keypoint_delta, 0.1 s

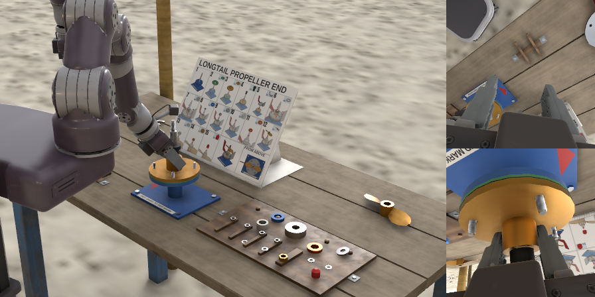R -131 839 1736, 51 81 29, -50 0 86, 43. L -407 639 1830, 0 100 0, 0 0 100, 60. Base. Camera 945, 0 42 91, 100 0 0

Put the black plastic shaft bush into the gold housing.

R500500500507500488493500512 L500500500 B500500500
